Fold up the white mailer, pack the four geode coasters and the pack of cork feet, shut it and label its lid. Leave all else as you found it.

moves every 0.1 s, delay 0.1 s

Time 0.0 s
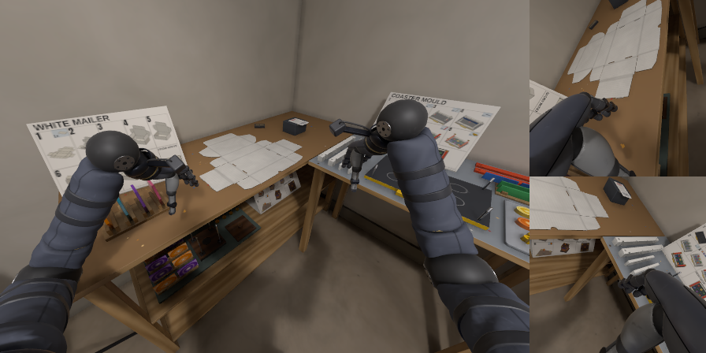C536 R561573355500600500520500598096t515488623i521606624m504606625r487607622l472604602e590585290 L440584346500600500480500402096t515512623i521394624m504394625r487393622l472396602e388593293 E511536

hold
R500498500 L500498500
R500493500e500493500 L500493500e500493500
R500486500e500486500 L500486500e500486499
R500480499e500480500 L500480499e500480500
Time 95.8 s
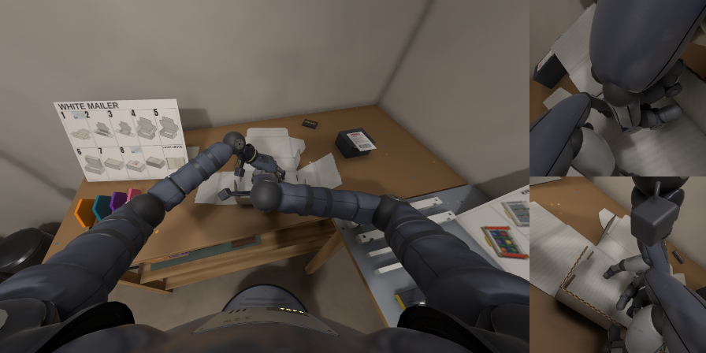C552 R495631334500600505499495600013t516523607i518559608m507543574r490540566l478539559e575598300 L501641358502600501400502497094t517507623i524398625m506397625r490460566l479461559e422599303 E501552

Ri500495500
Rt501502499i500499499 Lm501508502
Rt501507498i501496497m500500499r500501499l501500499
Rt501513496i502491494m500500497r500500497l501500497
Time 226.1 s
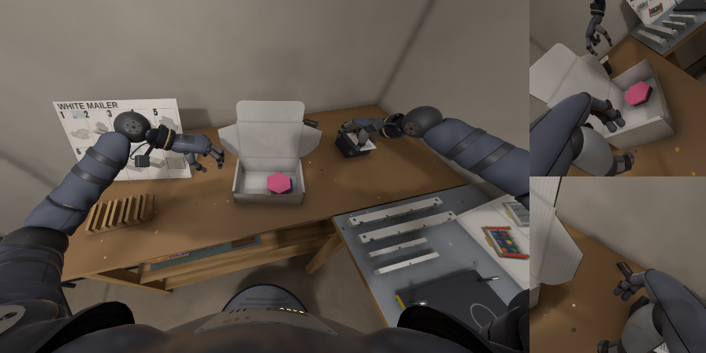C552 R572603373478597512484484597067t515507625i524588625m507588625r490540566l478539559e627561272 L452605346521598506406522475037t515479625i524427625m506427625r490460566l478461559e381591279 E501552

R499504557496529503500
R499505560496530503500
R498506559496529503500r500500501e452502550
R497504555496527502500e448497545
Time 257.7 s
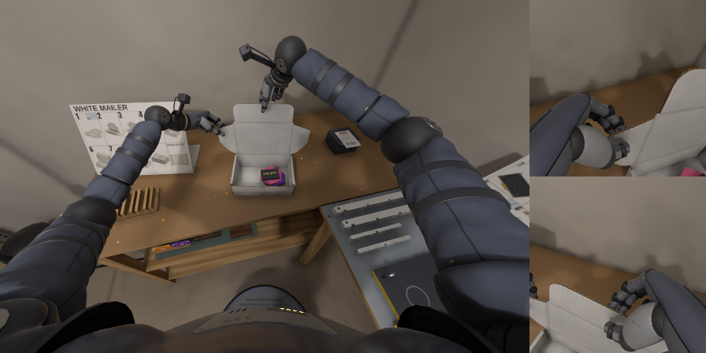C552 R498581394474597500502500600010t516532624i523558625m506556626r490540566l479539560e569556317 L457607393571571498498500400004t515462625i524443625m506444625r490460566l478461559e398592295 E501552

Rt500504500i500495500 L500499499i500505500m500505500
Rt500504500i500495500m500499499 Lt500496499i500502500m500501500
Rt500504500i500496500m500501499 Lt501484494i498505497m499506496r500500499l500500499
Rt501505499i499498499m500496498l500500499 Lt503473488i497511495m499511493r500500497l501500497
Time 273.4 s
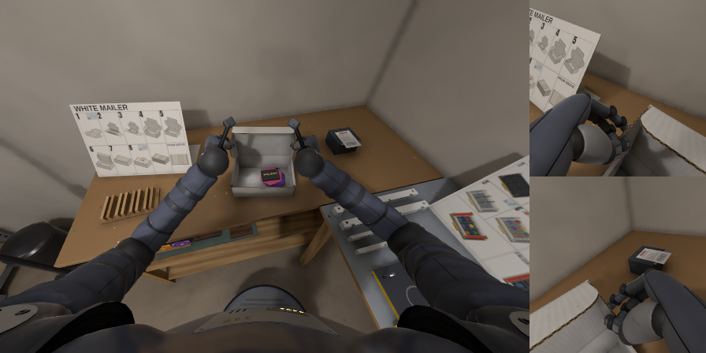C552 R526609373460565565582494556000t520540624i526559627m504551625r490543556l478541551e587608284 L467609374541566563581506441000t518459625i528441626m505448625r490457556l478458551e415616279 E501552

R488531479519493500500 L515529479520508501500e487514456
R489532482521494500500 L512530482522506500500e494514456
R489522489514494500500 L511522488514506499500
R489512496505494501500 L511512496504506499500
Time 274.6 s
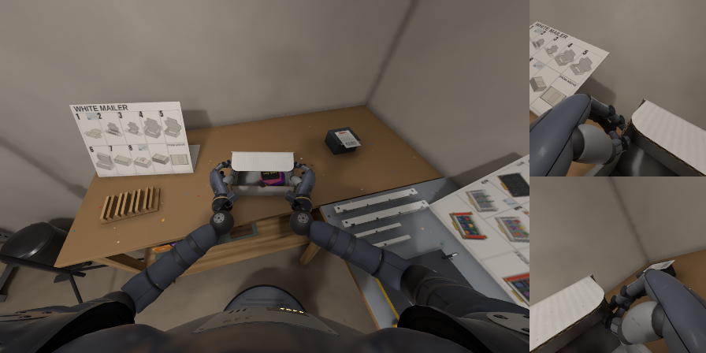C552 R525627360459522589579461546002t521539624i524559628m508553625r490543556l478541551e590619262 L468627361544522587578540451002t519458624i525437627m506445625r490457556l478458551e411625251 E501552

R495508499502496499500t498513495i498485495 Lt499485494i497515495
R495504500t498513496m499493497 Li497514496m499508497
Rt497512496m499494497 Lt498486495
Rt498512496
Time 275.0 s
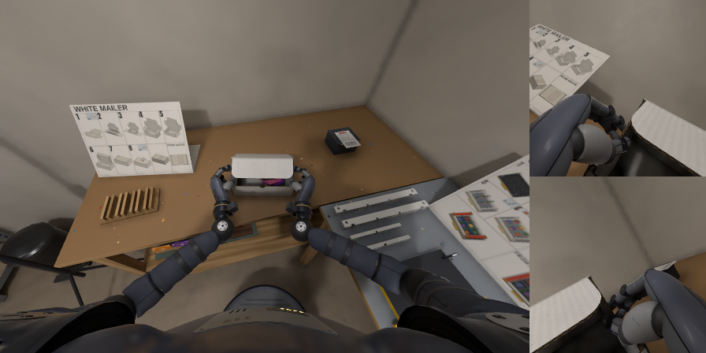C552 R526629360458517589579458545002t522539624i525559628m507552625r490543556l478541551e590619261 L468629360545518588577542452003t519459625i525438627m507445626r490457556l478458551e411626250 E501552

Rt498510497i498488496m499495498 Li498513496
R495501501t499504499i499495499m500498499 Lt498486495
R496499500t500499500i500501500m500501500
R497497500t500498500i500502500m500502500
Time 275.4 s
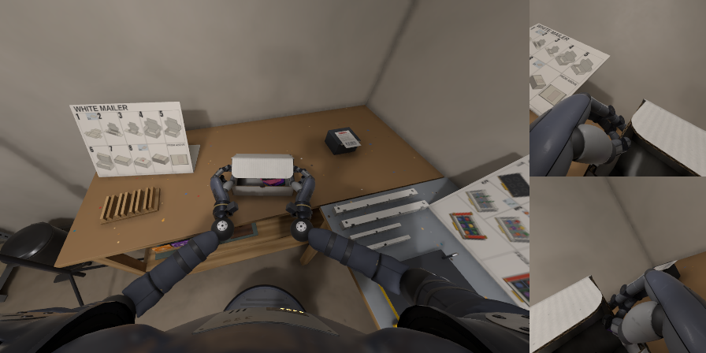C552 R525629359457517589579458546004t522538624i525561628m506552625r490543556l478541551e590619261 L468629360545518588577542452003t519459625i525437627m506445626r490457556l478458551e411625250 E501552

R498496499t499497500i500503500m500504500
R500495491t499497499i500503499m500505500
R503497481t497489500i500510499m500513500r500498503l501498502 L503503500
R510499477t495491500i499511498r500498506l501498505
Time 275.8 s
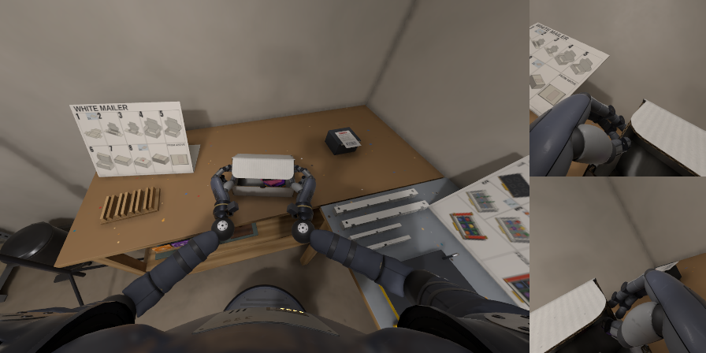C552 R525627356456518588578458547013t522534624i524566628m506557625r490543556l478541551e592619260 L469629360545518587577541451002t519459625i525438627m506446626r490457556l478458551e411625250 E501552

R518499479t495495500i499505497r500499504l500499504
R528496486i500497498r500501505l500499503
R534492492t498500500i500495500r500500505l500500502e531481490
R534484498499499499500i500496501e532476495
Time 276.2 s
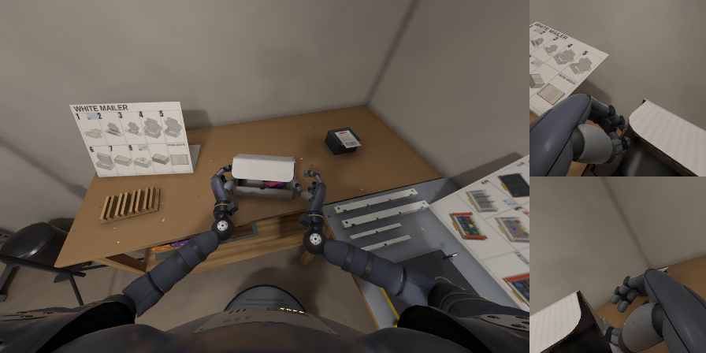C552 R534625348456518588577458548027t516527624i524571625m506567625r490541562l478539556e600616253 L469629360546518587577541451001t519459625i525438627m506446626r490457556l478458551e411625250 E501552

R529477503497498498500t499500500l500500502e530474498
R509472508492495494500e523476506
R487470510487491489500l501500502e514480518
R469468511483488485500e506482531
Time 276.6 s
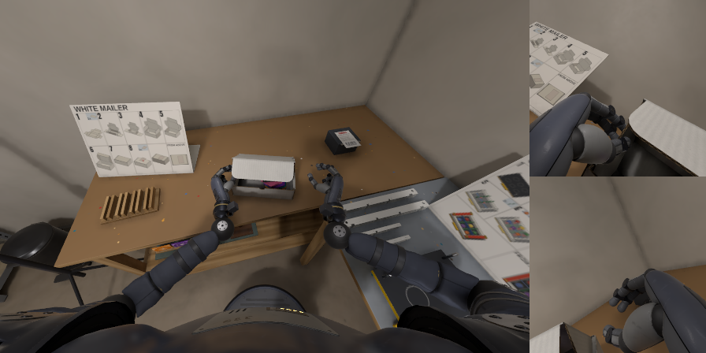C552 R542616350453529583572458555026t515526624i523568626m506567625r490541565l478539558e612605253 L468629361546518587577542451001t519459625i526438627m506446626r490457556l478458551e411625250 E501552

R460468511481486483500e497482544
R454470512480485482500l500500501e487483554
R451475511479485482500r500499501e476482561
R448482511479485482500e466480564
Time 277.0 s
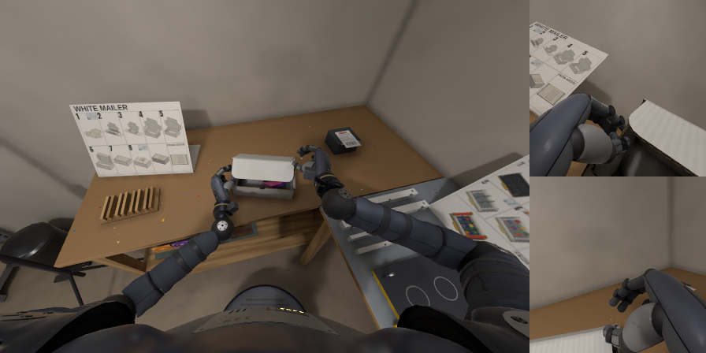C552 R524603354449561560548462579026t515526624i523568626m506567625r490541566l479539559e611598271 L469629360546518587577542451001t519459625i525438627m506446626r490457556l478458551e411625250 E501552

R446489512479485482500e457478563
R442496512479485483500e447477558
R439501512480486483500e440476552
R437505511481486483500e433475544
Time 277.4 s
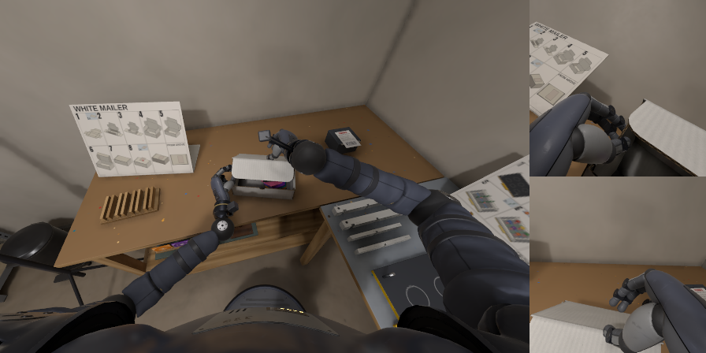C552 R497601359461589523518483597026t515526624i523568626m506567625r490540566l479539560e586586303 L469629360546518587577541451001t519459625i525438627m506447626r490457556l478458551e411625250 E501552

R439506511481486484500e432475535
R461504507488491490500e454482520
R486502502496497496500
hold
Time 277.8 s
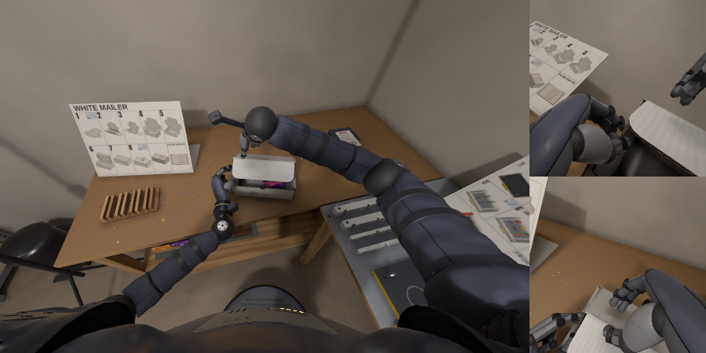C552 R481603361475597501503500600026t515526624i523568626m506567625r490540566l479539560e567579312 L469629360546518587577541451001t520459625i525439627m506447626r490457556l478458551e412625250 E501552

hold
L501501500
hold
hold
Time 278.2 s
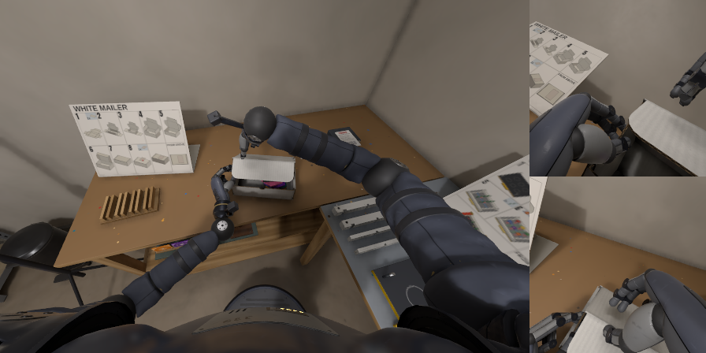C552 R481603361474597501504499600026t515526624i523568626m506567625r490540566l479539560e567579312 L469629360546518587577541451001t520459625i525439627m506447626r490457556l478458551e411625250 E501552

hold
hold
hold
R500507499500501500500t500497500i500503500m500503500
R500513497501502500500t500488500i500511500m500512500 Lt499486495i497511497m500505497
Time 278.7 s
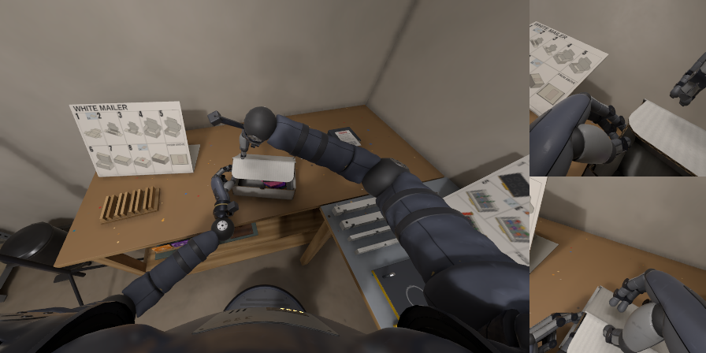C552 R481603361474597502504499600026t515526624i523568626m506567625r490540566l479539560e567579312 L469629360546518587577541451001t520459625i525439627m506447626r490457556l478458551e411625250 E501552

R500516496501502500500t500481500i500519500m500519500
R501516497501502500500t500480500i500519500m500519500
R501515497502502500500t500487500i500512499
R501515496502502500500
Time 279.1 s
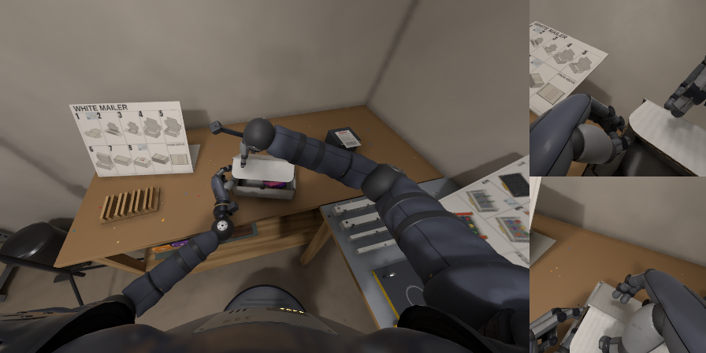C552 R481609360474597504507498600062t515509625i524586626m506585626r490540566l479539560e567583311 L469629360546518587576541451001t520458625i524439627m506446625r490457556l478458551e411625250 E501552

R500515496501502500500
R500515497501502500500
R500510498
hold
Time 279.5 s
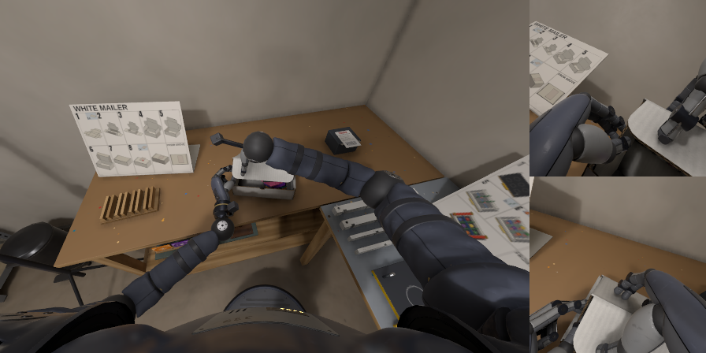C552 R481616359475596507510495599074t515502624i524591625m507592625r490540566l479539560e568587309 L469629360546519587576541451001t520458625i524439627m506446625r490457556l478458551e411625250 E501552

hold
hold
L500498501t499493498i499505499m500503499
Rm499497500 L499496500t500499500i500499500m500500501
Rt499501500 L499494500t500501500i500498500m500498500
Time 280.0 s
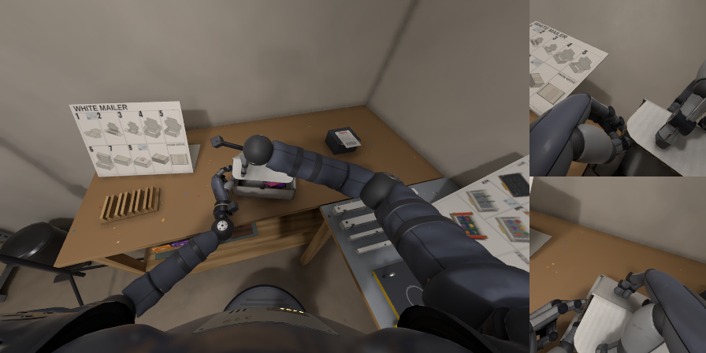C552 R481616359475596508510495599074t515502624i524591625m507593625r490540566l479539560e568587309 L469629360546519587576541450002t520459625i524439627m506447625r490457556l478458551e411625250 E501552

L498493498t500502500i500497500m500496500
Rm499496500 L496494489t500503499i500496499m500495499
L493497479t499508499i500494499m500492500r500501502l500501501
Rm499496501 L486498478t497513499i500494499m500489500r500500504l501503503
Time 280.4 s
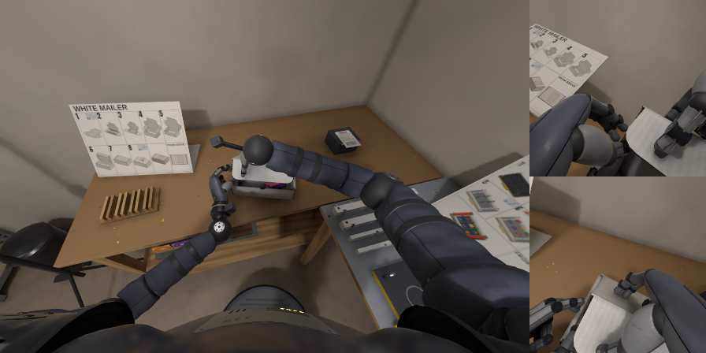C552 R481616358475596508510495599074t515502624i524591625m507592625r490540566l479539560e568587309 L468626357547519586576541450010t520464625i524435627m506442625r490457556l478458551e409625248 E501552

L479498482500501501500t496511499i500498499r500501504l501502505
L476498488500505504500t497505500r500503504e466481491
Rm499496500 L476497494499510508500m500499500r500503504l500500502
L480496499497516514500t499499500i500501500r500501505l500500502
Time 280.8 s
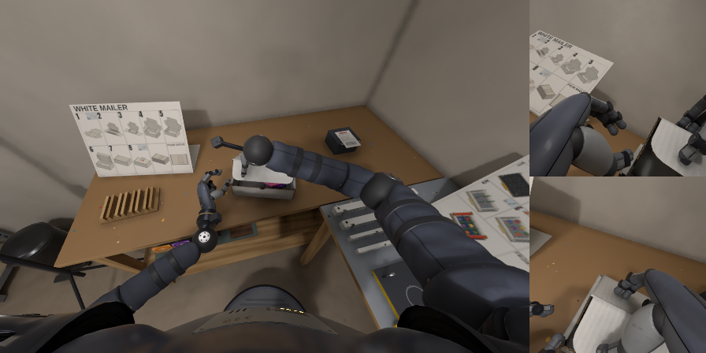C552 R481616358475596507510495599073t515503624i524591625m506591626r490540566l479539560e568587309 L459626350550521584572544446028t516475624i524432625m506432625r490460561l479461556e399620242 E501552

Rm499496500 L487494501496522520500
Rt501500500 L491493503496525523500r500500502l500500502
L492493504496526523500r500500501
L493493504495526523500l501500502
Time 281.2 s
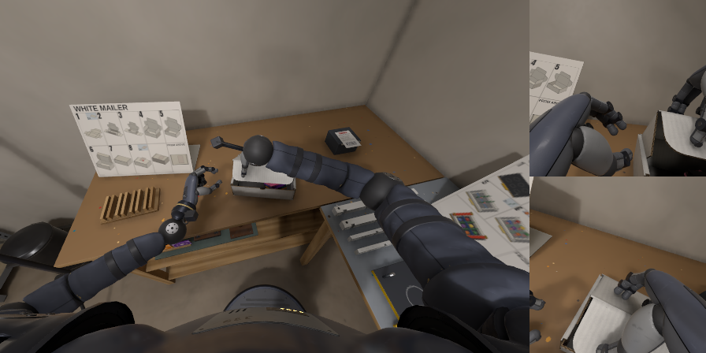C552 R481616358475596507510495599073t515503624i524591625m506591626r490540566l479539560e568587309 L453624350566546560529558424026t515474624i524433625m506433625r490460566l478461558e375599247 E501552

L493493504495526524500
L494493504495527524500
L495493504495527523500e488465524
L495493504496526523500
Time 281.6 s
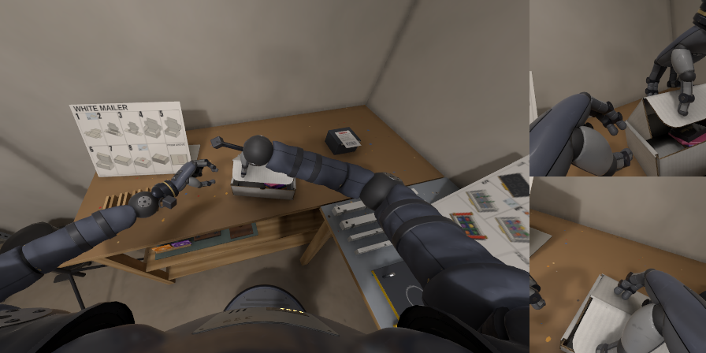C552 R481617358475596507510495599073t515502624i524591625m506591626r490540566l479539560e568587309 L451623351564569533483555418026t515474624i524433625m506433625r490460566l479461559e369586254 E501552

L495493504496526523500
L497495503498525521500
Rm499496499 L500497503502525517500
L505501502507524511500
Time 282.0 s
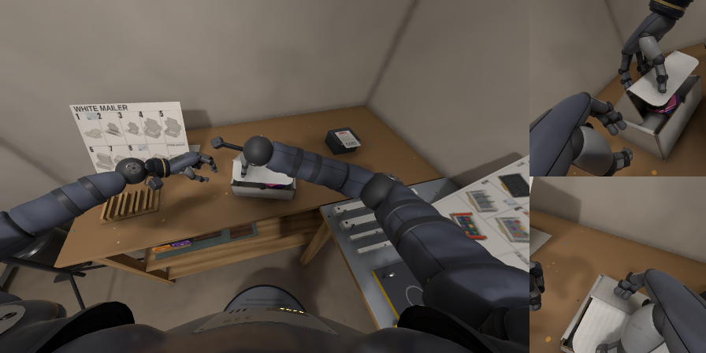C552 R481617358475596507510495599073t515502624i524591625m506591626r490540566l479539560e568587308 L449621351546588510439540432026t515474624i524433625m506433625r490460566l479461559e367576265 E501552

L510504501511524504500
Rm500497500 L514508500516523497500
Rt500501500 L516510500520523492500
L518512499522523489500
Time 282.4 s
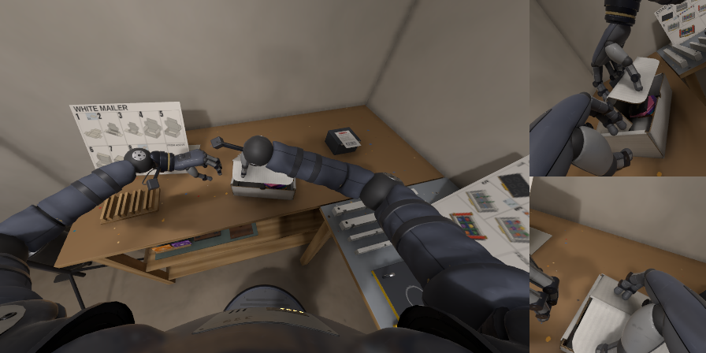C552 R481617358475597507510495599073t515502624i524591625m506591625r490540566l479539560e568587308 L454624352549586512419551472026t515474624i524433625m506433625r490460566l479461559e375587272 E501552

L518512500521521488500
L512508500514513492500
Rt499501500 L505503501505505497500
hold
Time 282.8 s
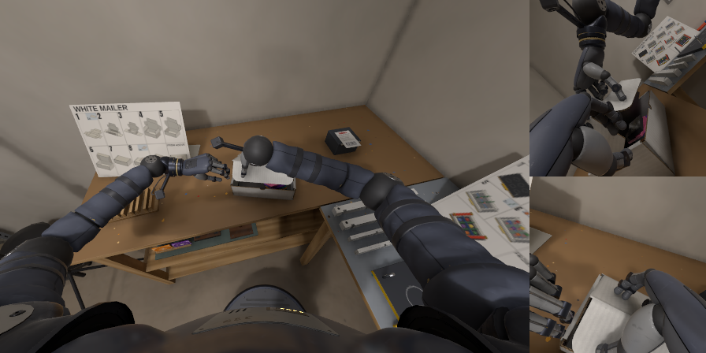C552 R481617358475597507510495599073t515503624i524591625m506590625r490540566l479539560e568587308 L460627352563576517423564500026t515474624i524433625m506433625r490460566l479461559e383596274 E501552

L500499500500500500500
L500501499t500497500i500504500m500504500
Rm500498501 L504505498t500496500i500505500m500505500
L508510497i500505500m500505500
L511513497t499496500i500506500m500505500
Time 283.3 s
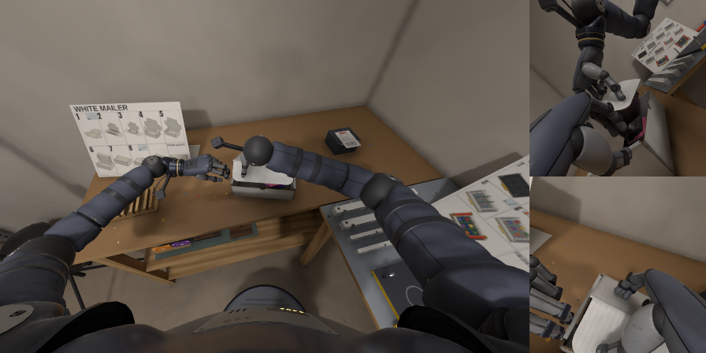C552 R481617358475597507510495599073t515503624i524591625m506590625r490540566l479539560e568587308 L460628352563576517423564500021t516471624i524436625m506436625r490460566l479461559e383596274 E501552

L510513498i500506500m500505500
Rt501500500 L507513498t500496500i499506500m500505500
L504512499t500496500i499506500m500505500
L503507500t500496500i500506500m500505500
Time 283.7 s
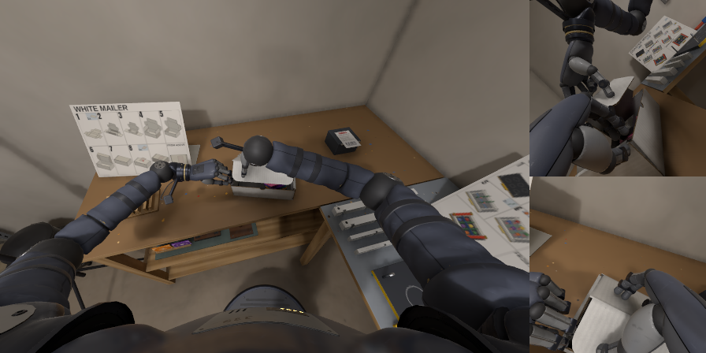C552 R481617358475597507510495599073t515503624i524591625m506590626r490540566l479539560e568587308 L464634350563576517423564500009t515467624i524444626m506443625r490460566l479461559e386600274 E501552

L501502500t500496500i500503500m500503500
Lt500496500i500500499m500499500
Rm500498499 Lt500495498i499505498m500503498
R500501500501500500500t500505500i500495500m500499499 Lt501494498i499507498m499505498r500500498l500500499
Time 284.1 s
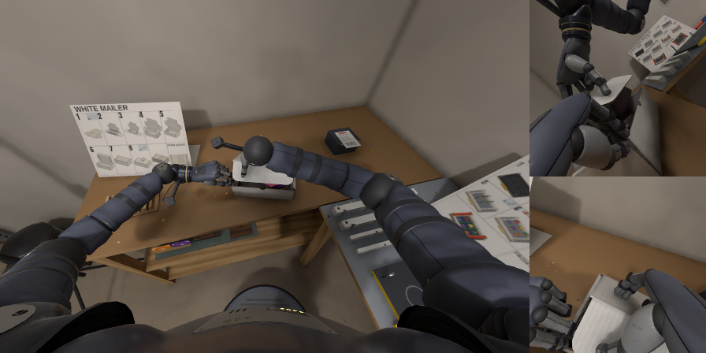C552 R481617358475597507510495599073t515503624i524591625m506591626r490540566l479539560e568587309 L465634351563576518423564500003t515464625i524446626m507445626r490460566l479461559e386600275 E501552

R500503500508500500500i500494500m500500499 Ll500500498
R500505501515500499500t499500500i500494500 Lr500500498
R500506502518500498500i500494500m500501500 Li498505498m500504498r500499498
R500506502519500498500t500507500i500497500m500497500r500500499e504507496
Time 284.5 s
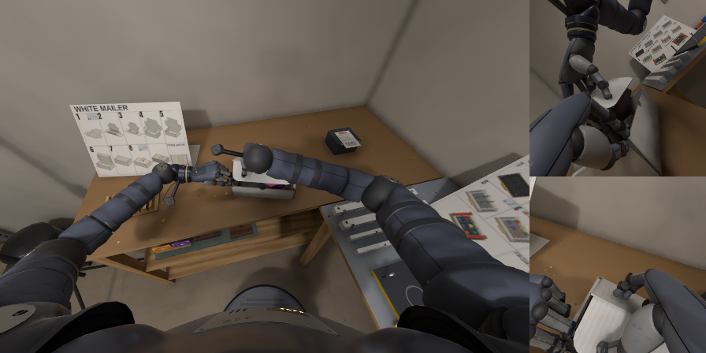C552 R481618359476595518510484598067t516506624i524585625m506590625r490540566l479539560e569589308 L465634351563576518423564500001t515462624i524447626m506446625r490460564l479461558e386600275 E501552

R501507502519500498500t500510500i500498500m500496500r500501498l500500498e504507495 Lt501494498
R501507502518500499500t500510500i500499500m500496500r500501498e502508494
R501505502512500500500t500509500i500498500m500496500r500501498l500500498
Rt500508500i500497500m500496500r500500499
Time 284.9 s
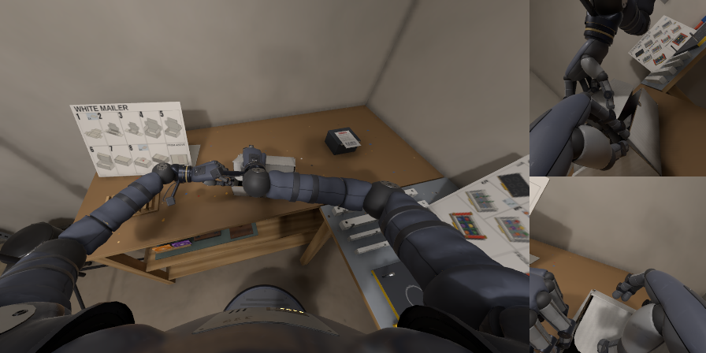C552 R481620360478587545508456590060t515509624i523581625m506587625r490541564l478539558e570593305 L465634351563576518423564500001t515462624i524447626m506446625r490459563l479461557e386600275 E501552

R501502503501501500500t500508500i500497500
Rt500508500i500497500m500497500
Rt500508499i500497500l501501499
Rt500508499m500498500r500500499
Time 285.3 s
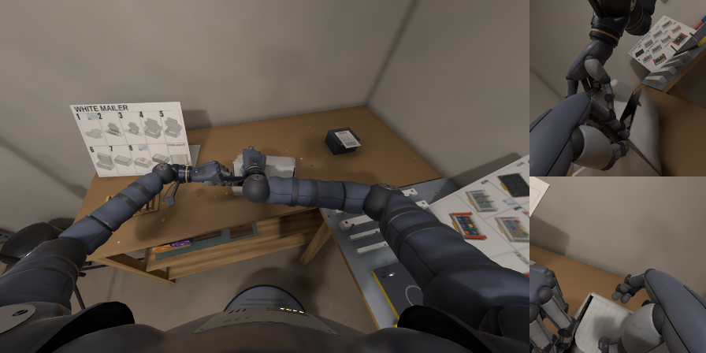C552 R481620360479586546509455589054t515512625i523578625m506583625r490541563l478539557e570593305 L465634351563576517423564500001t515462624i524447626m506446625r490459563l479461557e386600275 E501552

Rt499501500i500503500r500499503l500500502
Rr500499504
hold
R501504501502500500500r499500504
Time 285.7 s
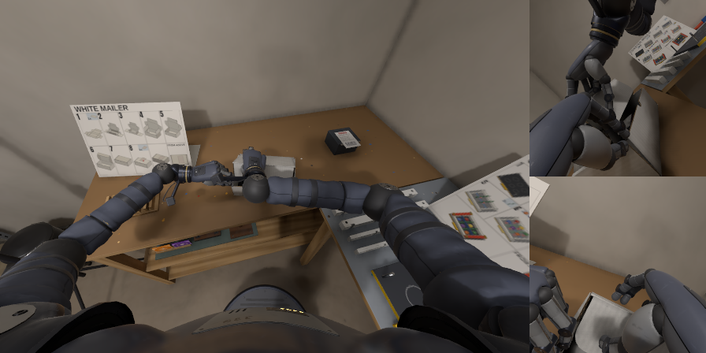C552 R481620360479586546509454589053t515512624i523580625m506581625r490540565l478539559e570593305 L465634351563576518423564500001t514462624i524447626m506446625r490459563l479461557e386600275 E501552

R502508499505500500500
R502511498507500499500
R502512498508500499500
R502512499508500500500r500501502
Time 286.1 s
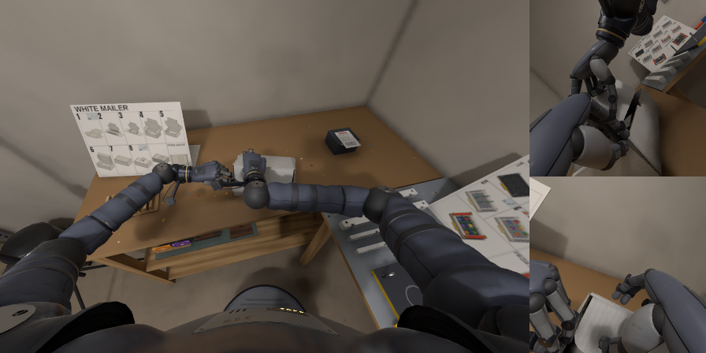C552 R481622359479583552508449586053t516512625i523580625m506581625r490540566l478539559e570595304 L465634351563576518423564500001t515462624i524447626m506446625r490459563l479461557e386600275 E501552

R502512499508500500500
R502512500508500499500
R501512500508500499500
R502509501506500500500t498502499r501501501
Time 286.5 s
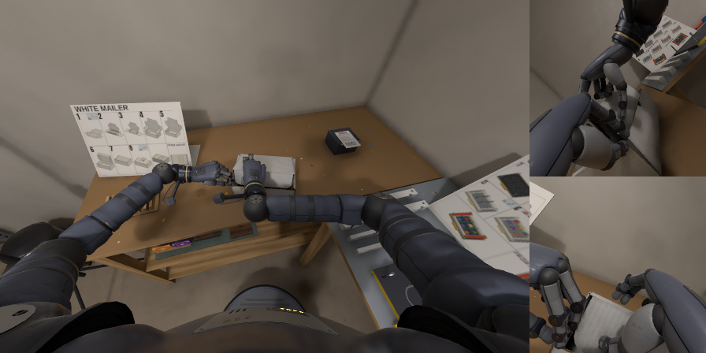C552 R481626357480577561508439579053t516512625i523580625m506581625r490540567l478539559e570599301 L465634351563576518423564500001t514462624i524447626m506446625r490459563l479461557e386600275 E501552

R502505502503500500500t498503499
hold
Rt498503500r499500500
Rt498502500i500502500m500501500 Lt501496499i500504499m499505498
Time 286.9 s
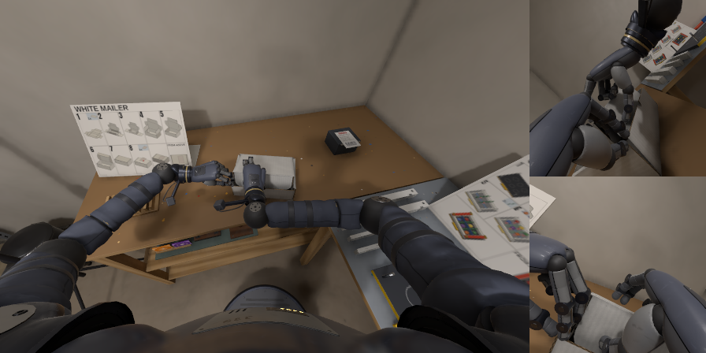C552 R481627356480573565507435576053t515512624i523580625m506581625r491541567l478539559e569600300 L465634351563576518423564500000t514462624i524447626m506445625r490459563l479461557e387600275 E501552

R501501500491501499500t498493500i500509500m500508500e500495505 Lt501498499i500502499m500502499
R500500495476503498500t498492500 Lt500501500i500499500m500499500
R499498492467504497500t499492500r500499500e492489510 Lt500502500i500498500m500498500
R499498491467503495500t500495500r500500499e488487511 Lt500503500i500497500m500497500
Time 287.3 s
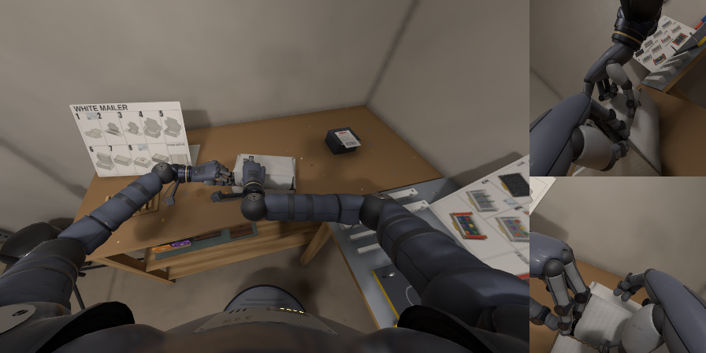C552 R481628354483587547509454588067t514507624i524588625m506589625r490541567l478539559e569598301 L465634351563576517423564500002t514462623i524446626m507445625r490459563l479461557e386600275 E501552

R500501493470502494500t501499500e486488510 L497496501t500504500i500496500m500496500
R502507493472501493500e486491508 L492486501499500501500t500509501i499488500m500489500r500500501l500500501
R503509493480501492500m499493501 L484477503497498504500t500511501i499485500m500486500r500500502
R503511492491501491500t501500500m499493501 L477475504494495509500t501508500i500490499l500500502
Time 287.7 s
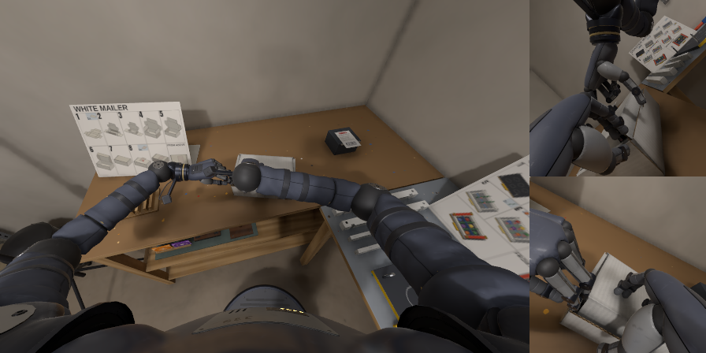C552 R482630349494600506509495599071t514504624i524589625m507592625r490541566l478539559e562593306 L461629351561578517421562498022t514471624i523434626m507434625r490459564l479461558e383596274 E501552

R502511493497501493500m499494501 L471475506490493513500t501504500m500496500r500500502
R502510495 L467476507488492516500r500501501
R502508498500500500500 L474482506490494513500
L488492503495497506500m500501500
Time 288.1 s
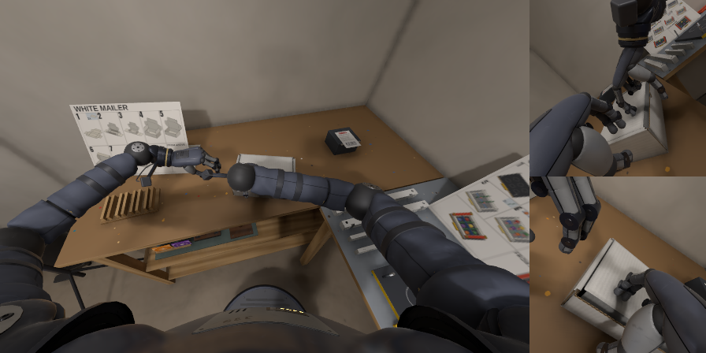C552 R483633347501600503510497599069t515504624i524589625m506588626r490541566l478539559e560594306 L449621354544589511412545483030t515475624i524430625m507430625r490460566l479461559e376585275 E501552

hold
Rm500499500
Rt500502500i500498500m500497500
R503487501500500500500t500510500i500490500m500490500
R508465502501500500500t500513500i500487500m500488500
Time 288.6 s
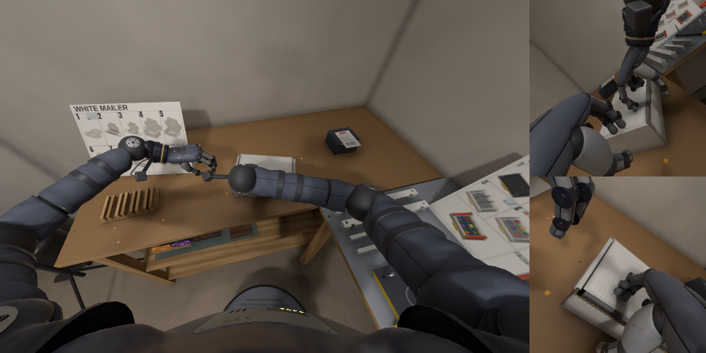C552 R483634347500600504510496599069t515504624i524589625m506587625r490541566l478539559e560594306 L447620354541591509411542481030t515476624i524430625m507431625r490460566l479461559e375582276 E501552

R522460508504499499500t500512500i500488500m500488500e519482509
R541475515508498498500t500511500i500489500m500495500e539484503
R555489520511498497500t500508500i500495500m500495500e552489494
R560493522512498497500t500502500i500496500m500496500e556491487
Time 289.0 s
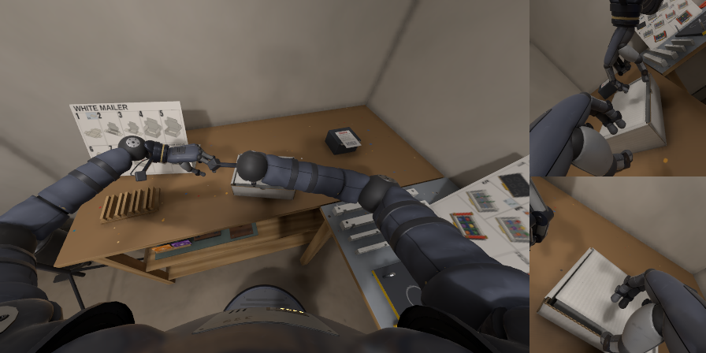C552 R493621350502599510508490599039t515519624i524573625m506573626r490541566l478539559e570588308 L447620354542591509412542481030t515476624i524430625m507431625r490460566l479461559e375582276 E501552

R560494522512498497500t500502500e556490482
R560495521512498497500t500503499i500497499m500498499e555489478
R559496521513498497500t501512498i499494499m500494498r500500497l501500498e552489474
R559495522513497497500t500502500i500499500m500498500r501500500l501500500e549488470
